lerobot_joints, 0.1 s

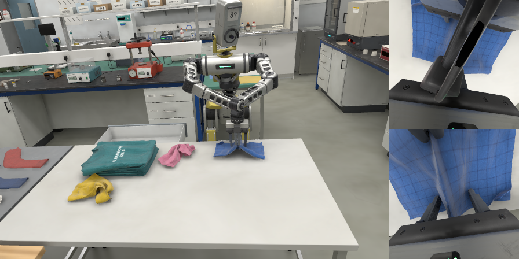R joints 84 -2 -113 71 83 -66 82, 465 57 816, 15 -1 -99, -6 -100 0, 66. L joints 83 6 -95 50 88 -81 -139, 563 51 879, 0 0 -100, 6 100 0, 3. Torso joints 418. Base. Camera 1856 11 1571, -90 -12 -42, -10 99 -8
{"right_j1.pos": 84.3, "right_j2.pos": -2.4, "right_j3.pos": -112.6, "right_j4.pos": 71.3, "right_j5.pos": 82.6, "right_j6.pos": -65.5, "right_j7.pos": 81.5, "right_grip.pos": 60, "left_j1.pos": 83.0, "left_j2.pos": 6.3, "left_j3.pos": -95.2, "left_j4.pos": 50.1, "left_j5.pos": 88.4, "left_j6.pos": -80.9, "left_j7.pos": -139.3, "left_grip.pos": 3, "t1.pos": 417.9, "forward.pos": 0.0, "left.pos": 0.0, "turn_left.pos": 0.0}

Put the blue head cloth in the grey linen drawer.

{"right_j1.pos": 84.2, "right_j2.pos": -2.5, "right_j3.pos": -112.6, "right_j4.pos": 71.1, "right_j5.pos": 82.5, "right_j6.pos": -65.5, "right_j7.pos": 81.5, "right_grip.pos": 51, "left_j1.pos": 83.0, "left_j2.pos": 6.3, "left_j3.pos": -95.2, "left_j4.pos": 50.1, "left_j5.pos": 88.4, "left_j6.pos": -80.9, "left_j7.pos": -139.4, "left_grip.pos": 0, "t1.pos": 417.8, "forward.pos": 0.0, "left.pos": 0.0, "turn_left.pos": 0.0}
